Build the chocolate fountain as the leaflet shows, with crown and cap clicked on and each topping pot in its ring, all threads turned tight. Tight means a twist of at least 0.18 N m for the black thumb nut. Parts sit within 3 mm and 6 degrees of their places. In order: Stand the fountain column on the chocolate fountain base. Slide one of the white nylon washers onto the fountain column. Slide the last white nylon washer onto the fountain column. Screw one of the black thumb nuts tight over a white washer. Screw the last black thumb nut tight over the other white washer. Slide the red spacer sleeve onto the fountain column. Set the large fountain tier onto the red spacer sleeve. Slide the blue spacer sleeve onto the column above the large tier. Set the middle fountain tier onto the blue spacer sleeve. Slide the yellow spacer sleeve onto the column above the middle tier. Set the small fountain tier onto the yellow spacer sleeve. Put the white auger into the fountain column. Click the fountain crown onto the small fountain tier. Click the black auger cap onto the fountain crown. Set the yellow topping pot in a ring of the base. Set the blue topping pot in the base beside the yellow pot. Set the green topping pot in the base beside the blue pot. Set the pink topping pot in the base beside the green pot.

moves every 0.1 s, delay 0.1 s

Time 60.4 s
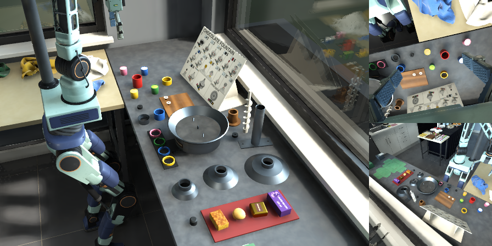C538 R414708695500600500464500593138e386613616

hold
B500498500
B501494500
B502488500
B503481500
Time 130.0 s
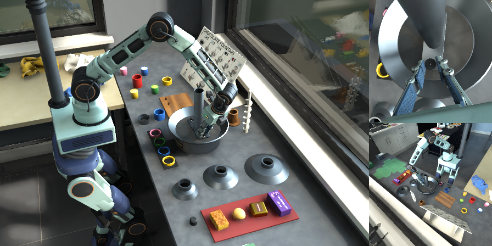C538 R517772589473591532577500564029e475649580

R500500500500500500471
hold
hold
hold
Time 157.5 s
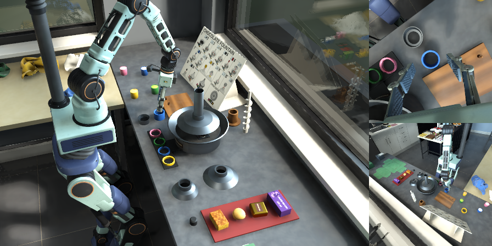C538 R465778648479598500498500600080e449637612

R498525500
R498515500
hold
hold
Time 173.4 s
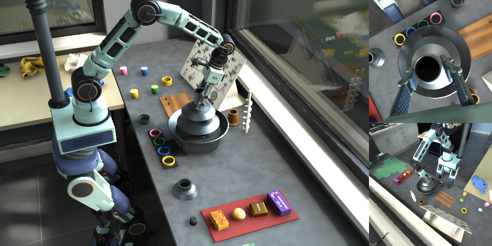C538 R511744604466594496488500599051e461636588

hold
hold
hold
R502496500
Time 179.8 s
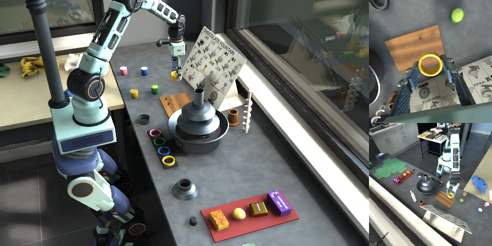C538 R486754679500600501470499595052e442639622

R516466452
R516467452
R516467451
R515469452
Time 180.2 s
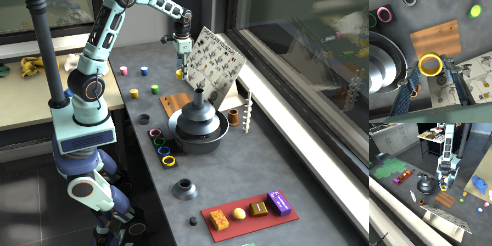C538 R493739658500600501470499595052e439628606

R516470452
R517470450
R517471449
R517475448
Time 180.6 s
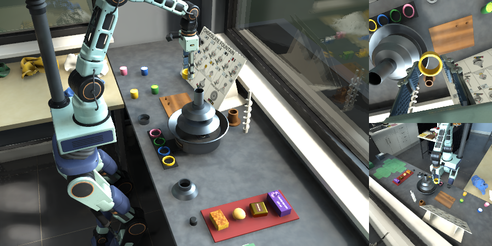C538 R500726636500600501470499595052e434621594

R517478447499501500500
R517486448
R516494451
R512503461
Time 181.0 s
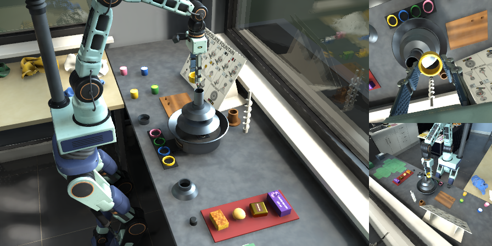C538 R508718614500600500470500596052e431618585

R507508475500501500500
R504508487
hold
hold
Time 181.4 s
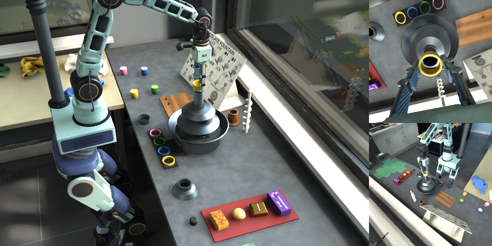C538 R511721604500600501471499596052e433618583

hold
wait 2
R499501500
R499503500
R500505500
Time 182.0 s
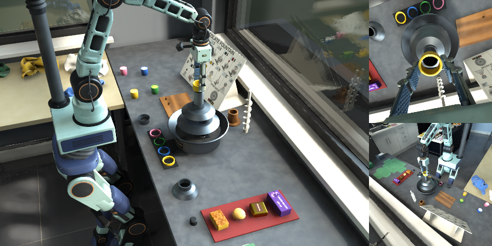C538 R510721604500600500471500596052e433618583

R500505500
R500505500
R500505500
R500505500
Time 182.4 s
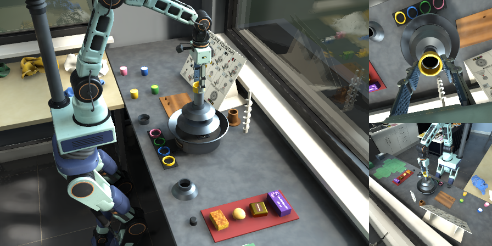C538 R510723604500600500471500596052e434619583

R500503500
R500501500
hold
hold
R500516500
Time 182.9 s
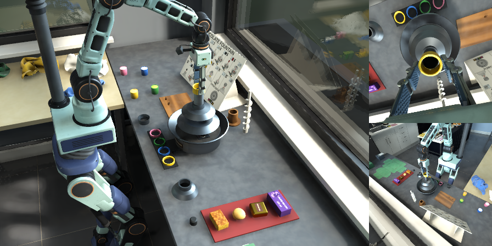C538 R510724604500600500471500596052e434619583

R500532500
R500535500
R500527500
R499514499
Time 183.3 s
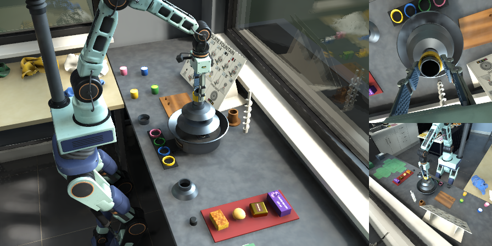C538 R511735604499600500471500596052e438621585

R500504500
hold
R500500500
R500500500499500500528
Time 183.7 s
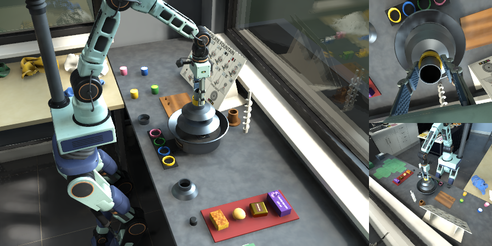C538 R510739604500600500471500596052e440622585

hold
hold
hold
hold
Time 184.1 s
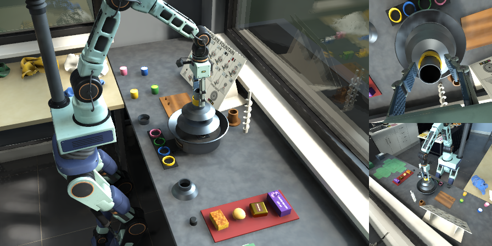C538 R510739604500600500471500596076e440622585

hold
R500498500
R500489500
R498480499
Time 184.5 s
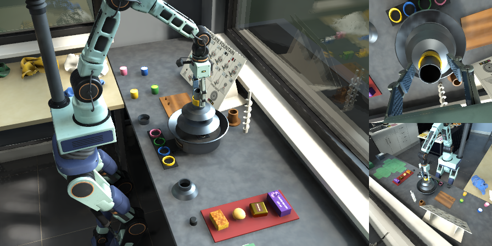C538 R510738604500600500471500596080e440622585

R490481495500497500500
R481486489500494501500
R469490477499491503500
R461492464499490505500
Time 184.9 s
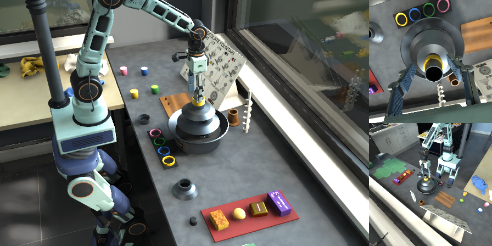C538 R505731601499600499465500594080e433618583

R462499454498491505500
R470506449498493505500
R480514445498496505500
R489520444498500505500
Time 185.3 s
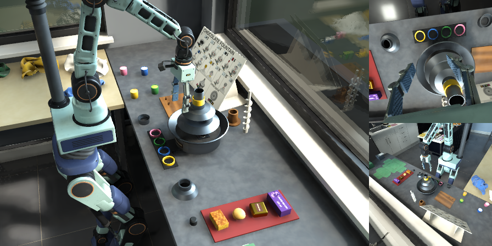C538 R490731581493600497454500589080e422615576

R496527443497503505500
R502530445497504504500
R507533448498505503500
R510536449498507503500
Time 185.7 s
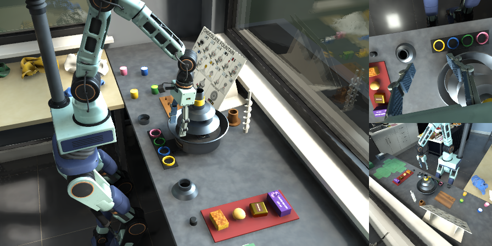C538 R490745554486599495459499591080e436619572

R513540452498508503500
R514542455498508502500
R513543460498508501500
R510542466498507501500
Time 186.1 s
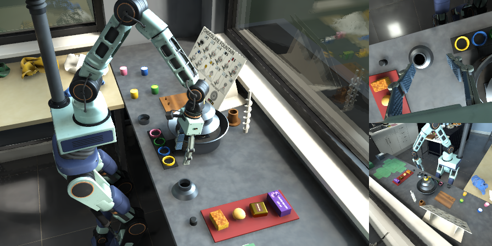C538 R495760536481598495469499595080e452627567

R507535476498505500500
R504524486499503499500
R501512495
hold
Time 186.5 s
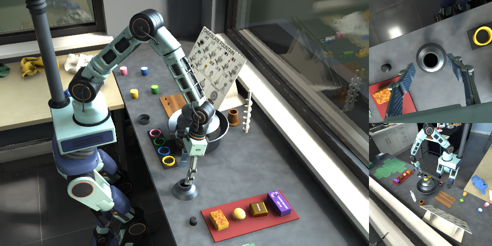C538 R497774527479598495475500597080e465638561

hold
hold
R500514500
R500527499
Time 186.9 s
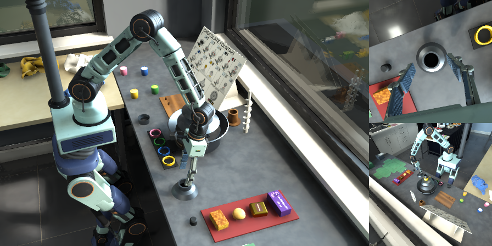C538 R498775527480598495475500597080e465638560

R499530499
R498524500
R498513500
hold
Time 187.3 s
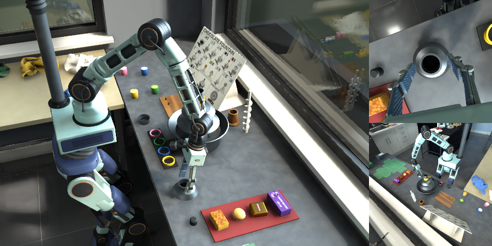C538 R497786527480598495475500597080e471645558

R500500500
hold
R500500500500500500460
R500500500500500500460
R500500500500500500460
hold
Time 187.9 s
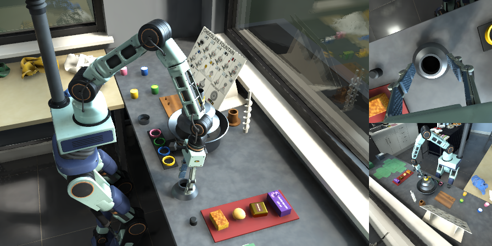C538 R497786527480598495475500597080e471646558

hold
R500500500500500500460
R500500500500500500460
R500500500500500500490
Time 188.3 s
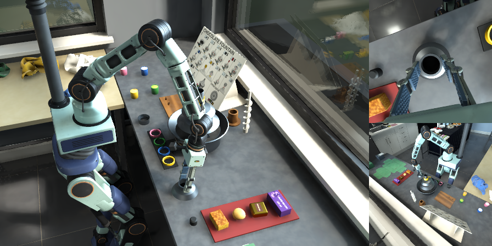C538 R497786527480598495475500597053e471646558

R500500500500500500490
R500500500500500500490
R500498500
R501490503
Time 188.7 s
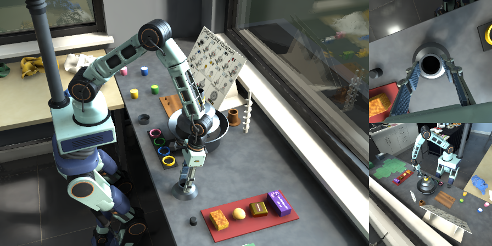C538 R497786527480598495475500597052e471646558

R502479508
R503463517500501499500
R504451525
R504446530501501499500
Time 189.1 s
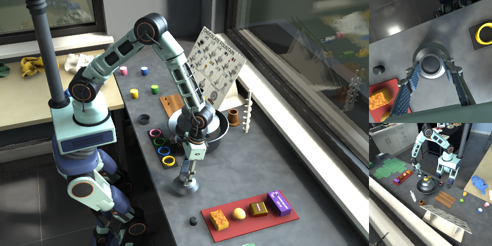C538 R498777530481598495476500597052e466639562

R505446532501501499500
R506447533501501499500
R507447535
R507448537500500499500
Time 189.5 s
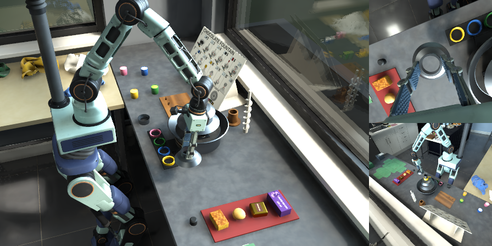C538 R499754544483599496477500597052e451626570

R508450538
R508452541501500499500
R509455543501499500500
R510456547
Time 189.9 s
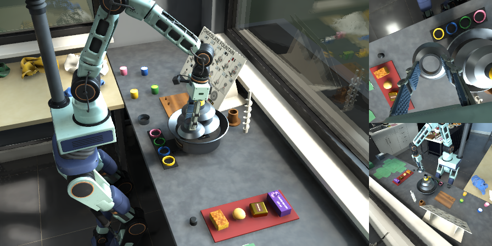C538 R502732561485599496477501597052e438620575

R511460549500498500500
R512467552500498501500
R512475555500498502500
R512489554500497502500
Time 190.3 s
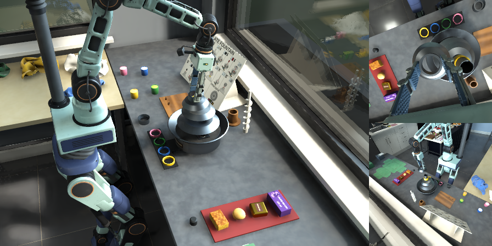C538 R506715582485599495475501597052e434619579

R510501548500497503500
R507510534
R505515521501500502500
R502517509
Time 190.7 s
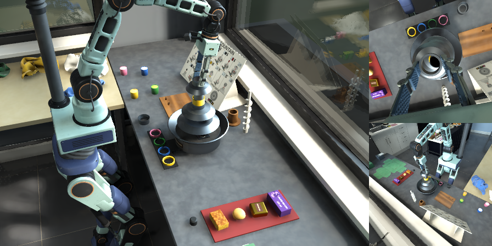C538 R510714602481598493471501596052e442623586

R500518502500500500500
R500511500
R500504500
hold
